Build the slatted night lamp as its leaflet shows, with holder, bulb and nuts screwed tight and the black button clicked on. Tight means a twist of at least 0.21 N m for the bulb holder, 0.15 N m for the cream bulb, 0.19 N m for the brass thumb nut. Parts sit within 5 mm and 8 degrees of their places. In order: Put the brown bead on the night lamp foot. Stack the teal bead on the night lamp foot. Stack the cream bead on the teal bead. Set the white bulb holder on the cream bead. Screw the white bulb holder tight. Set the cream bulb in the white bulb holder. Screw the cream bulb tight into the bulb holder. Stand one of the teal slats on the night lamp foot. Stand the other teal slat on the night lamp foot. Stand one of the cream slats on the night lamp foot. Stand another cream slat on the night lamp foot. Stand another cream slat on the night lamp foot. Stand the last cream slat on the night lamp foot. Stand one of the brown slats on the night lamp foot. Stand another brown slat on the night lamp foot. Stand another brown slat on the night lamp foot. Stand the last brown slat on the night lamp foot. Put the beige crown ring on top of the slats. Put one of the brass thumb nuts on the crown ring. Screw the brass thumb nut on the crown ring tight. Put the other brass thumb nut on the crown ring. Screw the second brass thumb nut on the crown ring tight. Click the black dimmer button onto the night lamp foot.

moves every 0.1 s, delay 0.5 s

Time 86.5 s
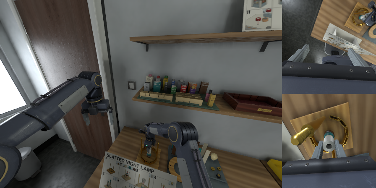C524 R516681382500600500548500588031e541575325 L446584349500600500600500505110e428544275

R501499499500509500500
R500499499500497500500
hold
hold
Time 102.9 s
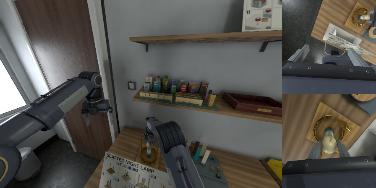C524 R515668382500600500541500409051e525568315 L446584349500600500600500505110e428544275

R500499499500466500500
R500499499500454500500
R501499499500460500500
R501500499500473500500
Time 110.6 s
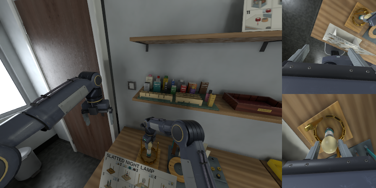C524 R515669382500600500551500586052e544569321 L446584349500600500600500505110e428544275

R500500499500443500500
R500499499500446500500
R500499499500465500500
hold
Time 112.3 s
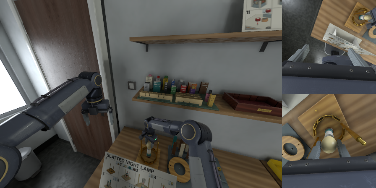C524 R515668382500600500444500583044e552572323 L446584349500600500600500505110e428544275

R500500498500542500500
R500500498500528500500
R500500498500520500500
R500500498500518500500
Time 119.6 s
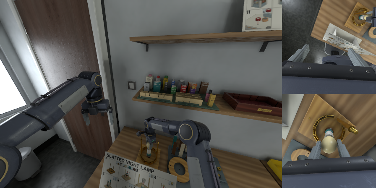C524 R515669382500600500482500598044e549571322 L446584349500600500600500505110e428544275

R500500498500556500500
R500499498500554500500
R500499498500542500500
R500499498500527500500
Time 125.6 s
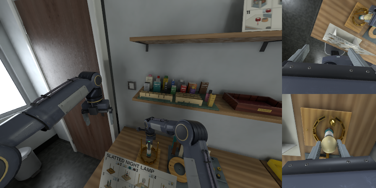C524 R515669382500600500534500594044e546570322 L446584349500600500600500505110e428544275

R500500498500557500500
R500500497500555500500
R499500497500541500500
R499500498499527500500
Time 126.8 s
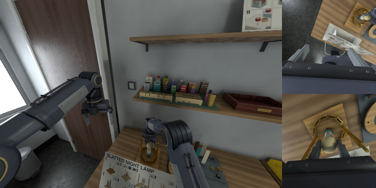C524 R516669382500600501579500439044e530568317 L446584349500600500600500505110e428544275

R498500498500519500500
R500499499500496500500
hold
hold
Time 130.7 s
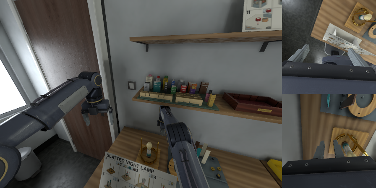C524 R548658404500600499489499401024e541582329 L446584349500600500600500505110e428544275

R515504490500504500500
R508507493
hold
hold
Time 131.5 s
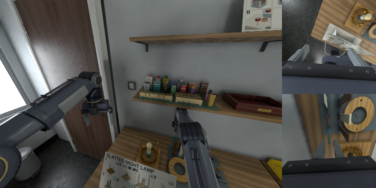C524 R572659398499600500469499405024e551576326 L446584349500600500600500505110e428544275

R499499499
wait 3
R500509500
R501518500
R501519499
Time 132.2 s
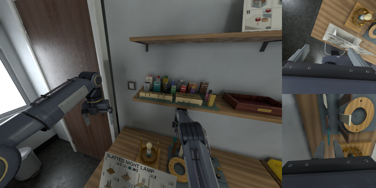C524 R572658398499600500469500405024e551576326 L446584349500600500600500505110e428544275

R500513499500500500476
R499507499
R499503499
hold
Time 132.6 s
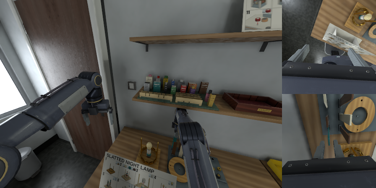C524 R572662398500600500469500405024e551578327 L446584349500600500600500505110e428544275

hold
hold
hold
hold
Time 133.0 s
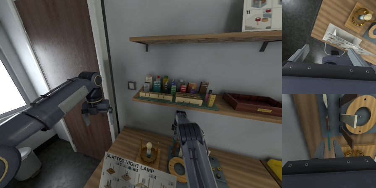C524 R572666398500600500469499405013e551580328 L446584349500600500600500505110e428544275

R500488499
R499477498
R493479496
R485489493
R473500488e480490493
R465504485
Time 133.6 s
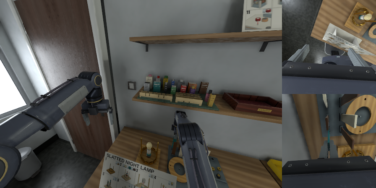C524 R572666398500600499469499405004e551579328 L446584349500600500600500505110e428544275

R462503482
R465497478
R467492470
R467487462
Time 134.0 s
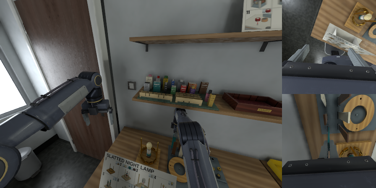C524 R568660396499600500469500405004e547574324 L446584349500600500600500505110e428544275

R469482459
R469478460
R464477466
R459479475
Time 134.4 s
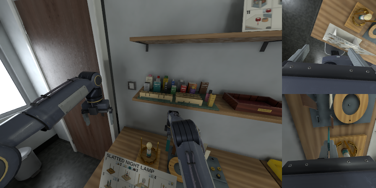C524 R552660388500600500469500405004e538566317 L446584349500600500600500505110e428544275

R454483485
R452489491
R454501496500500500500
R463511499
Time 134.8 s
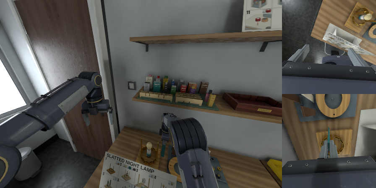C524 R539653372499600500469500405004e532554302 L446584349500600500600500505110e428544275

R477517500
R488518499
R496512499
hold
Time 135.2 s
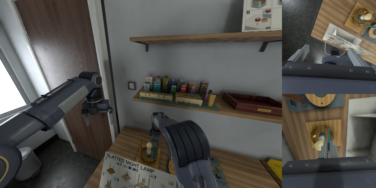C524 R519647366500600500469500405004e524553297 L446584349500600500600500505110e428544275

hold
hold
hold
R501499499
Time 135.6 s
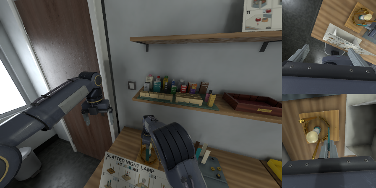C524 R510654366500600500469500405004e519556299 L446584349500600500600500505110e428544275

R502499499
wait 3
R500500499
R501501498
R501503498
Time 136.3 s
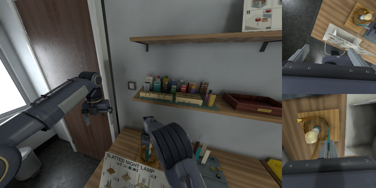C524 R510654366500600500469500405004e519556299 L446584349500600500600500505110e428544275

R501504499
R501504499
R500504499
R500505499
R501505499
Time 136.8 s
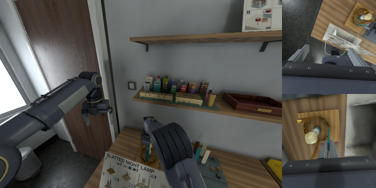C524 R510655366500600500469500405004e519556299 L446584349500600500600500505110e428544275

R501505499
R501504499
R501504499
R501504499
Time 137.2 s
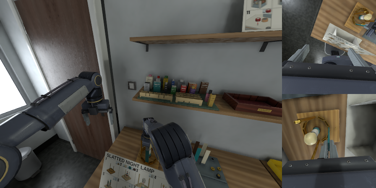C524 R510657366500600500469500405004e519557300 L446584349500600500600500505110e428544275

R500505499
R500505499
R501504499
hold
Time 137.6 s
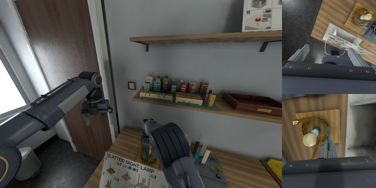C524 R510660366500600500469500405004e519558301 L446584349500600500600500505110e428544275

hold
hold
R500499499500500500514
R500499499500500500513
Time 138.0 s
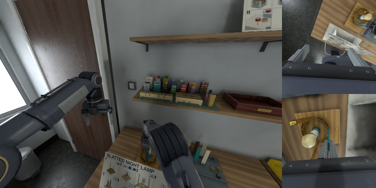C524 R510662366500600500469500405004e518559302 L446584349500600500600500505110e428544275

hold
hold
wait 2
R501492499
R502478499
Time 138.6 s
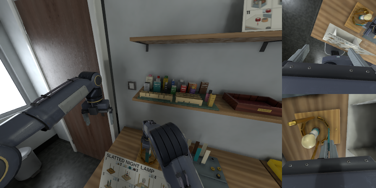C524 R510662366500600500469500405014e518559302 L446584349500600500600500505110e428544275

R508469499500501500507
R519470498
R532478497500500500500
R546485496
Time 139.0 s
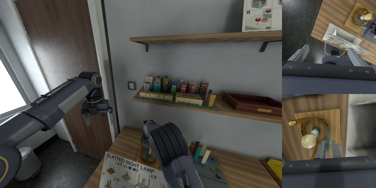C524 R510661366500600500469500405017e518558301 L446584349500600500600500505110e428544275

R555492494
R558499493
R556505492
R555509491
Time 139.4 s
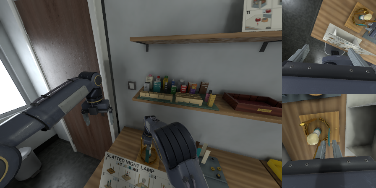C524 R518649366500600500469500405024e524553297 L446584349500600500600500505110e428544275

R554514489
R552518488
R553518490
R555515495
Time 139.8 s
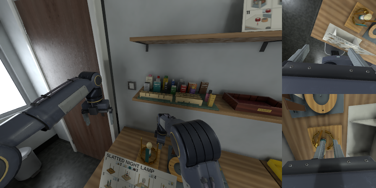C524 R541649363500600500469500405024e536549296 L446584349500600500600500505110e428544275

R554508502
R556503509
R555498514
R553496517
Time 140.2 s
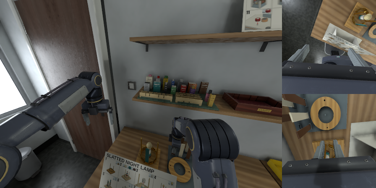C524 R561655360500600500469500405024e547550299 L446584349500600500600500505110e428544275

R549495517
R543496515
R532499512
R519505508
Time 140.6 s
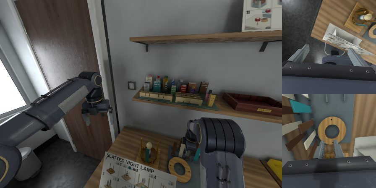C524 R584658362500600500469500405024e557555305 L446584349500600500600500505110e428544275

R510506504
R504503501
hold
hold
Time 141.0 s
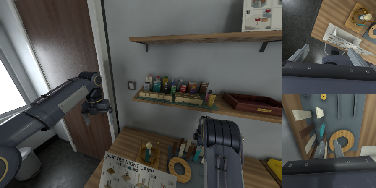C524 R604657369500600500469499405024e565562312 L446584349500600500600500505110e428544275

hold
hold
R499499499
R498499499
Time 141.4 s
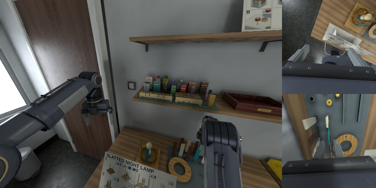C524 R608659371500600500469500405024e567564314 L446584349500600500600500505110e428544275

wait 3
R500509499
R501518499500501500500
R500519499
R500513499500501500476
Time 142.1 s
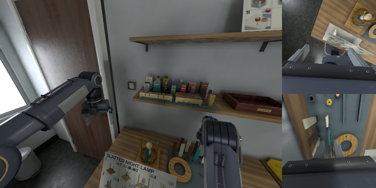C524 R607659371500600500469500405024e567564314 L446584349500600500600500505110e428544275

R499507499
hold
hold
R500499499
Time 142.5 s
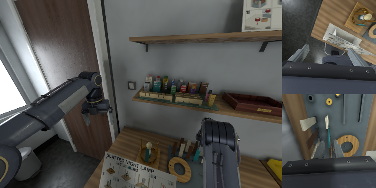C524 R608664371500600500468500405024e567567316 L446584349500600500600500505110e428544275

hold
hold
hold
hold
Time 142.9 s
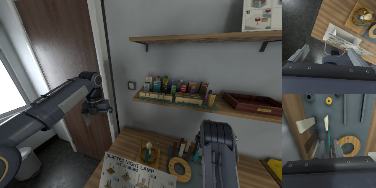C524 R607666371500600500467500405010e567568317 L446584349500600500600500505110e428544275

R499486499
R498474498
R493473493
R484481488500499500500
R472489487
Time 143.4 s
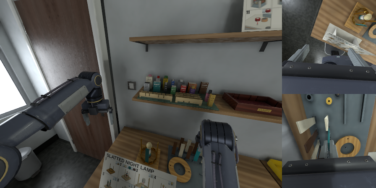C524 R608666371500600500467500405004e567568317 L446584349500600500600500505110e428544275

R460493489e477484487
R451496497
R447497506
R446499512
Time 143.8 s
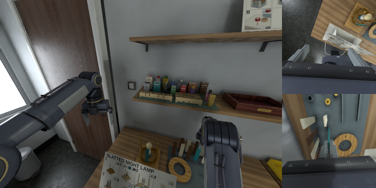C524 R604657368500600500468500405004e565562311 L446584349500600500600500505110e428544275

R447499516
R450499520
R450500525
R454503530
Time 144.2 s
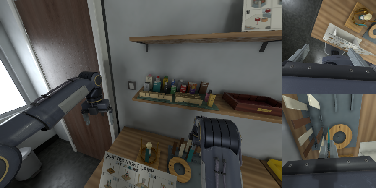C524 R582655368500600500468500405004e555556307 L446584349500600500600500505110e428544275

R460504534
R464503540501499500500
R469501543
R470500543
